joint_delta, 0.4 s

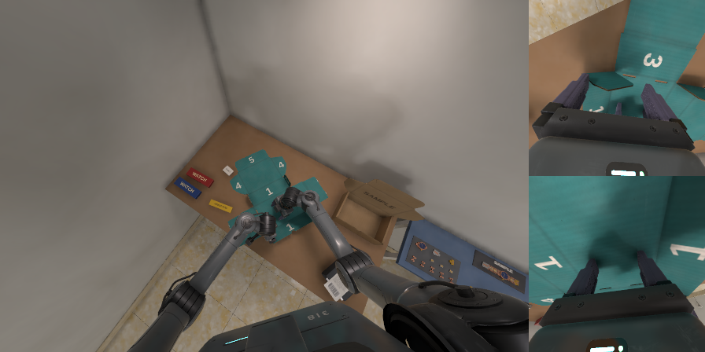R joints 1 3 -8 70 -47 -64 -53, 362 -123 18, -6 25 -97, -97 -24 0, 70. L joints 10 4 -52 78 -56 -76 30, 276 -40 78, -2 -1 -100, 97 24 -2, 94. Torso joints 662. Base. Camera 214 -13 969, 35 -9 -93, -24 -97 0

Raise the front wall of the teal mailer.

R494509487489519520490500 L533487549468474496477498 T498 B500500500
